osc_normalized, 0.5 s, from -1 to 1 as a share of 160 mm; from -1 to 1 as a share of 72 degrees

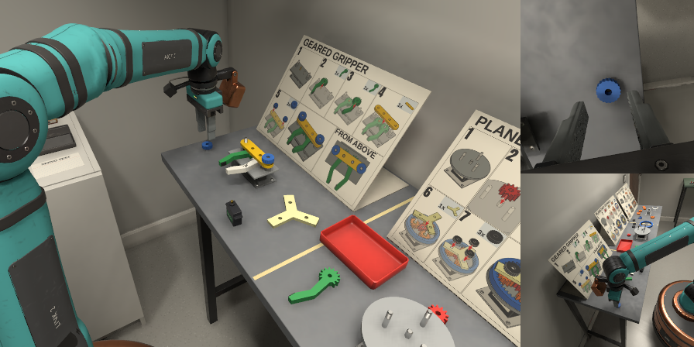R 590 303 57, 0 0 -100, 10 100 0, 42. Camera 123 -422 568, 54 58 -61, 75 -66 3

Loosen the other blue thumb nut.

[0.053, -0.602, 0.245, 0.001, -0.001, -0.353, 0.23]
